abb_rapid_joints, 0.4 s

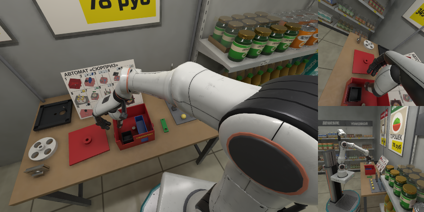R joints -48 6 115 28 50 -89, 316 458 159, -1 -3 -100, -13 99 -3, 32, tips 21 40 176, 33 93 178, 9 93 177, -14 58 93, -31 56 84. Torso joints 428. Base. Camera 16 173 722, 63 12 -77, 19 -98 0
MoveAbsJ [-48.4,5.8,114.9,28.2,49.9,-89.0], vmax, fine, tool0;
g_MoveTo 31.9;
Set_thumb [21.2,39.9,176.2];
Set_index [33.3,93.0,177.7];
Set_middle [8.9,93.3,177.4];
Set_ring [-14.5,57.6,93.3];
Set_little [-30.6,55.7,83.9];
Set_torso [428.1];
Set_base [0.0,0.0,0.0];

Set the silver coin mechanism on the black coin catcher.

MoveAbsJ [-62.0,5.1,114.4,18.5,32.8,-48.8], vmax, fine, tool0;
g_MoveTo 32.1;
Set_thumb [21.4,40.1,176.2];
Set_index [33.3,93.5,177.7];
Set_middle [8.9,92.9,177.4];
Set_ring [-14.5,57.5,92.8];
Set_little [-30.0,55.3,84.3];
